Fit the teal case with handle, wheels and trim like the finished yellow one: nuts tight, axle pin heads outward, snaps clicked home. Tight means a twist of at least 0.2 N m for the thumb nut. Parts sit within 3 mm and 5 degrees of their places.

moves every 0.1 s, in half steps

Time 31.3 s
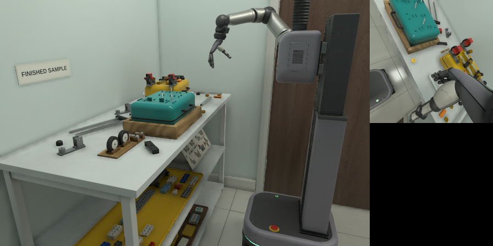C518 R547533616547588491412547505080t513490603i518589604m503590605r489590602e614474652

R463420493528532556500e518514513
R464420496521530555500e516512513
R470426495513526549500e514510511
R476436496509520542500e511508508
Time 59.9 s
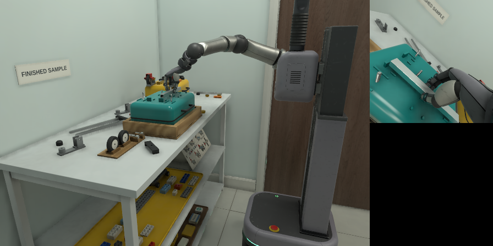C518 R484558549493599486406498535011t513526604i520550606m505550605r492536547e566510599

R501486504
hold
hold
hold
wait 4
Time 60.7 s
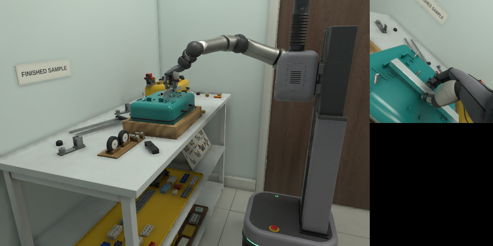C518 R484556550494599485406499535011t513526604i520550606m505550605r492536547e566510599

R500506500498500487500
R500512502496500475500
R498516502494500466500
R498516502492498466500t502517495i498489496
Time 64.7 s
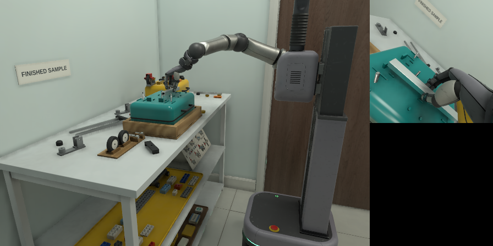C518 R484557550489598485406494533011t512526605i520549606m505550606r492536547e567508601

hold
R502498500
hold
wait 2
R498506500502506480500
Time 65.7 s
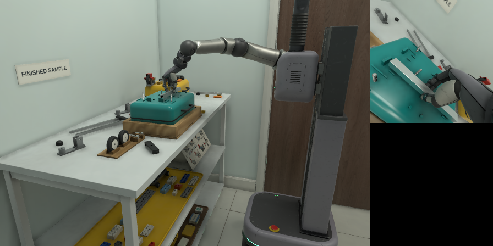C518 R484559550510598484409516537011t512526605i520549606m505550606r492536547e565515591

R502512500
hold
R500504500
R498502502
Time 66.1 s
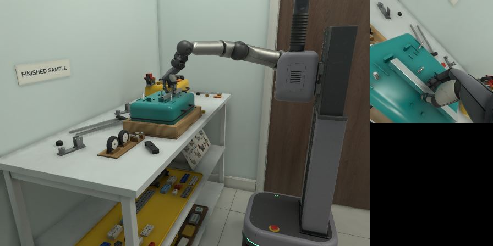C518 R484560550516597483410522537011t512526605i520549606m505550605r492536547e564518588

R495500503
R493500503
R491500503502500502500
R496500499506500513500e497498526
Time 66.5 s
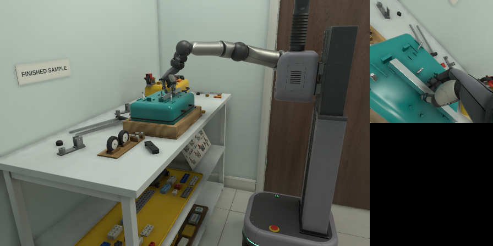C518 R483560551516597483410522537011t512526605i520549606m505550605r492536547e564519586

R501500496510500526500
R505500493512500535500
R506502489512500537500
R506502489507500528500
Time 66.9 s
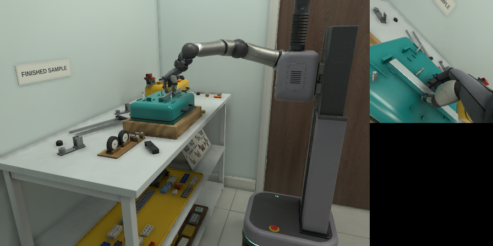C518 R483560550500599489408505538011t512525605i520548606m505549605r492536547e565515594

R504502489
R501502492501500506500
R501504492
hold
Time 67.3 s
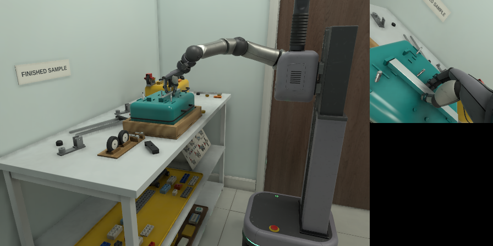C518 R483561549494599490407498538011t512525605i520548606m505549605r492536547e565513595

hold
hold
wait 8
R502494498
R502484500
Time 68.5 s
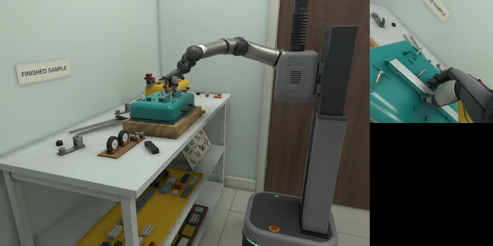C518 R484560549494599490407498538011t512526605i520549606m505550605r492536547e565513595

R503476505496500497500
R504470509
R504478509
R503486505498498500500
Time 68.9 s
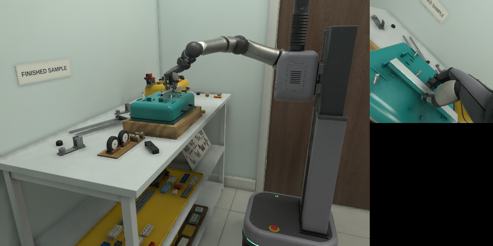C518 R484557550495599489407499538011t512526605i520549606m505550606r492536547e566511596

R502494502
hold
hold
hold
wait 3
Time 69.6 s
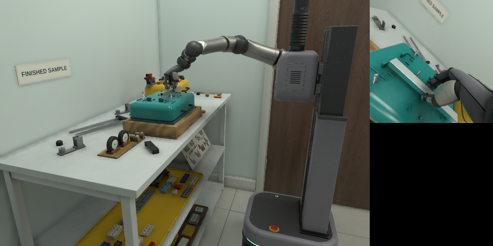C518 R484556550495599488407499537011t512526605i520549606m505550606r492536547e566511597

R503506496508502514500e501498504
R505512495515502527500
R505514493518502536500
R505512493516500537500
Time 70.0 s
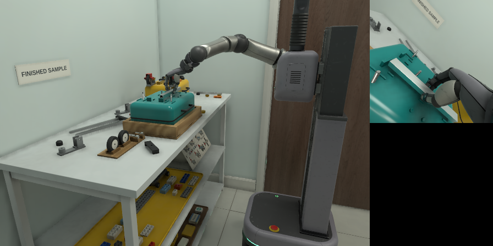C518 R484558550481598496409484537011t512526605i520549606m505550606r492536547e566509597

R505512495509500528500
R504510499505500515500
R502508498
R502504498
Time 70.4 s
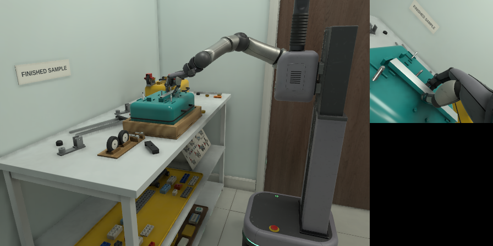C518 R484560549472596499411474537011t512526605i520549606m505550606r492536547e567508597

R505502497
R509502497
R509502496
R509502496498500498500
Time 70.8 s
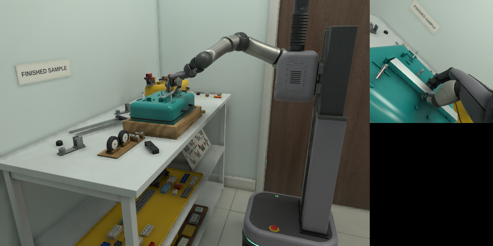C518 R485560549472596499411474537011t512527605i520549606m505551606r492536547e567507597

R502498498494500487500
R498498500490500474500m500493497
R494500501488500465500
R492500499488500465500
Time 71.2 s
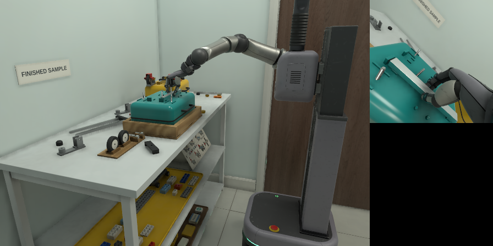C518 R485561549486599494408489538011t512526605i520549606m505551606r492536547e566509597

R492500499490500474500
R494500497
R497500495
R497502495
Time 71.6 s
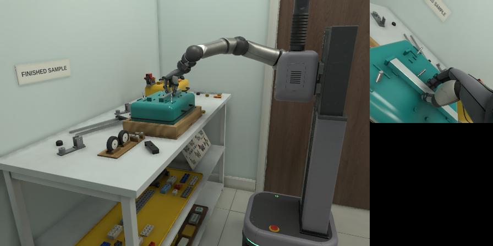C518 R484561549494599491408498538011t512526605i520549606m505550605r492536547e565512594

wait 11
R500500498
hold
hold
hold
Rt502511497i499494498m500496499
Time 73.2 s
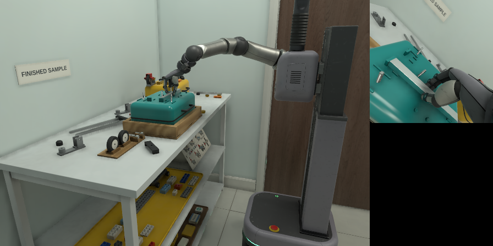C518 R484561548494599491408498538011t512526605i520549606m505550605r492536547e565513594

Rt500502500i500499500m500499500
Rt500499500i500501500m500501500
Rt500498500i500503500m500503500
Rt500497500i500504500m500504500
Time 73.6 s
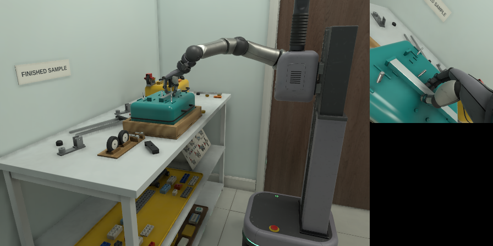C518 R484561548494599491408498538016t512523605i520551606m505552605r492536547e565513594

Rt501495499i500508499m500507500r500499501
Rt501496499m500506500r500499504
Rt501499500r500498505
Rr500498505
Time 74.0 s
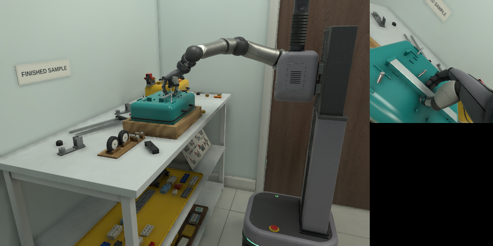C518 R484561548494599491408498538026t513520604i520558605m505558605r492535550e565513594

Rt500501500r500499504
Rr500500503
Rr500500502
hold
Ri500499500r500500501
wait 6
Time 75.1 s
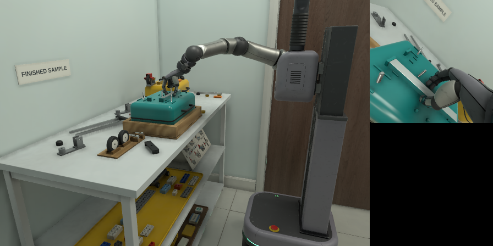C518 R484561548494599491408498538025t513521605i520558605m505559605r492534556e565513594

R502480502t500495500i500505500m500504500
R503460507
R506450521500504500500
R513452539500510500500t500499500
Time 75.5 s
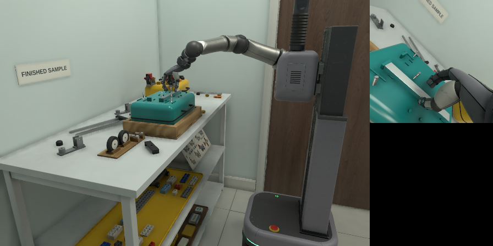C518 R484555550494599491408498539034t513516605i520562605m505562605r492534556e566510595

R527462578500520498500
R538474615502530498500e525458588
R547492643502536498500e531464607
R551510654502540498500e537474612
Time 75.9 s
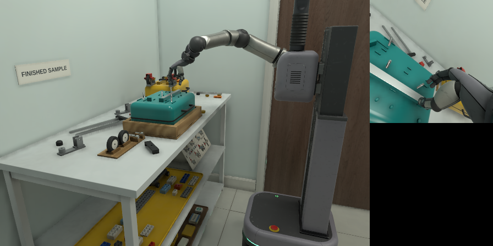C518 R490552569493600493416498554034t513516605i520563605m505562605r492534556e570504607

R553522658503542496500e540480605
R553530658503542496500e543486599
R553532658503542496500e546492594
R555532658503540496500e549498590
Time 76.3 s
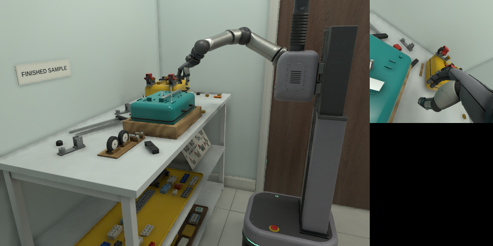C518 R498557596493600495431499572034t513516605i520563605m505562605r492534556e577501624

R552532660503540496500e552504585
R553532658503540496500e553508579
R553532658501542496500e552512572
R553532658501542496500e553516568
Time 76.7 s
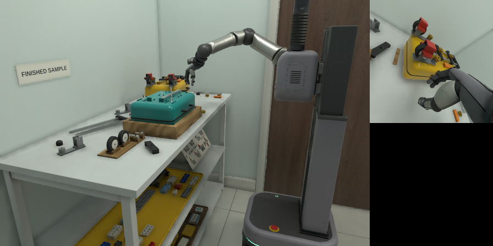C518 R506561619494600497447499585034t513516605i520563605m505562605r492534556e585502638

R553530658501542496500e552518562
R553530658503542496500e551520556
R553530658503542496500e548524551
R553532658503542496500e544528547
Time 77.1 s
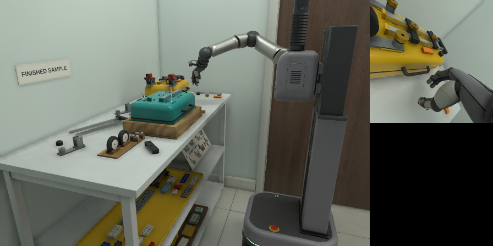C518 R515567649496600499472499596034t513516605i520563605m505563605r492534556e594505648

R553532658501540496500e539530542
R551532658501540496500e534530535
R551530658500540498500e527532529
R551530658500542498500e518534524
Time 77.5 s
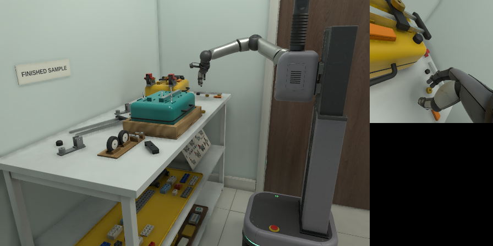C518 R524573676497600500495500600034t513516605i520563605m505563605r492534556e600510655

R553530658500542498500e509534518
R553530656501540496500e494540513
R549528647501538496500e485544505
R543526632500534498500
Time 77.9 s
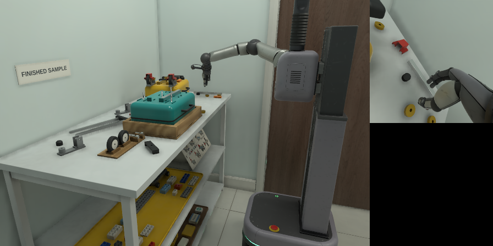C518 R531578699499600499515501599034t513516605i520563605m505563605r492534556e600517657

R536520606502528498500
R527514578502520498500
R518506546502512500500
R508500522
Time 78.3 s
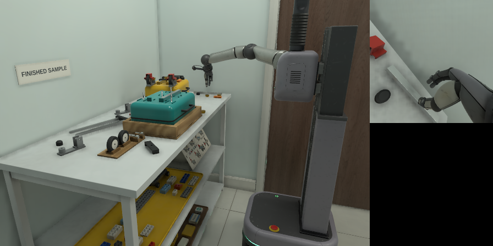C518 R536581715500600500529500596034t513516605i520563605m505563605r492534556e596523656

hold
hold
R500498498
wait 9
R501496496
hold
hold
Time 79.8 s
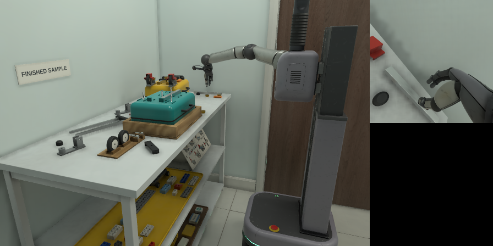C518 R536581715500600500529500596034t513516605i520563605m505563605r492534556e595523656

R500498498
hold
R500498498
R501506496
R503522492
R504538491
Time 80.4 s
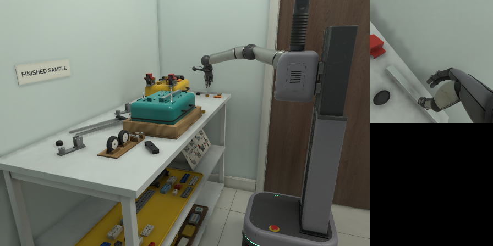C518 R536583715500600500529500596034t513516605i520563605m505563605r492534556e595523656

R503548492500500498500
R501548494t500506500i500496500m500495500
R501544496
R501532496t500505500i500496500m500495500
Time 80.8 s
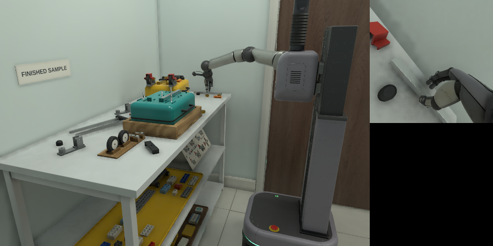C518 R536591714501600500529500596025t513521605i520559605m505558605r492534556e594527656

Rt500505500i500496500m500494500
Rt500504500i500496500m500495500
Rt500504500i500496500m500494500
Rt500505500i500496500m500494500
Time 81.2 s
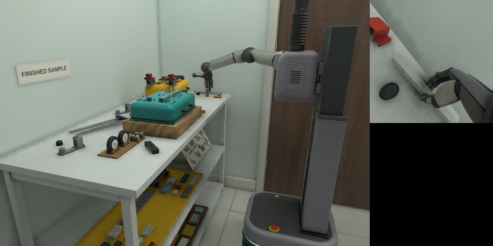C518 R536593714501600500529500596015t513525605i520555605m505552606r492534556e594528656

Rt500505500i500496500m500494500
Rt500500499i500496500m500500499
Rt500499499i500496500
Rt500502499i500499500m500498499
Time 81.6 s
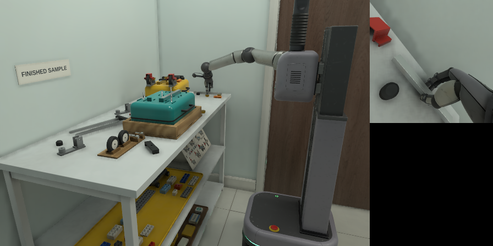C518 R536593714501600500529500596014t513524605i520551605m505551605r492534556e594528656

Rt500510498i500499499m500494498r500500499
Rt501517495i499496498m500492497r500500497
Rt502520494i499493498m499490496
Rt502518494i499493498m499490496r500500498
